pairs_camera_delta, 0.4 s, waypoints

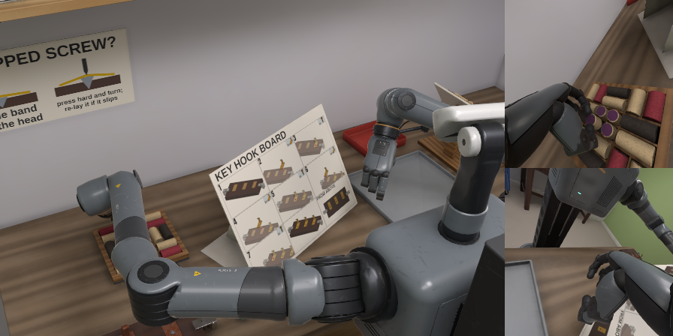R 316 58 1440, 0 80 60, -41 54 -73, 19, tips 17 22 108, 26 71 110, 6 44 75, -13 40 67. L -305 156 1435, -1 80 60, -14 59 -80, 9, tips 17 -28 108, 25 -61 110, 6 -45 64, -14 -43 57. Base. Camera 1793, 1 -80 -60

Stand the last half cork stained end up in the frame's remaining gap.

R: position x=+0 y=+0 z=+0 grip=+1 thumb thumb_x=+0 thumb_y=+0 thumb_z=+0 index index_x=+0 index_y=+1 index_z=+0 middle middle_x=+0 middle_y=+0 middle_z=+0 ring ring_x=+0 ring_y=+0 ring_z=+0 | L: position x=-1 y=+9 z=+7 grip=-9 thumb thumb_x=+1 thumb_y=-6 thumb_z=-3 index index_x=-1 index_y=+6 index_z=-3 middle middle_x=+0 middle_y=+0 middle_z=+0 ring ring_x=+0 ring_y=+0 ring_z=+0 | base forward=+0 left=+0 turn_left=+0.0
